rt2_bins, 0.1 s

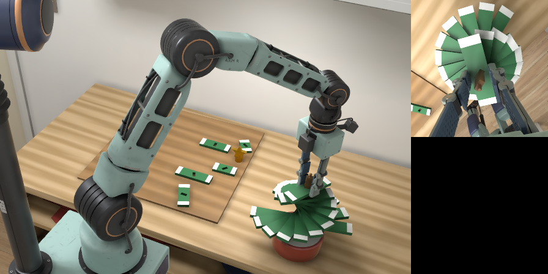R 407 -342 229, 0 0 -100, -55 -83 0, 33. Base. Camera -583 -447 1105, 73 29 -61, 39 -92 4

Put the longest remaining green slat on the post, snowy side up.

0 128 128 124 128 128 128 213 128 128 128
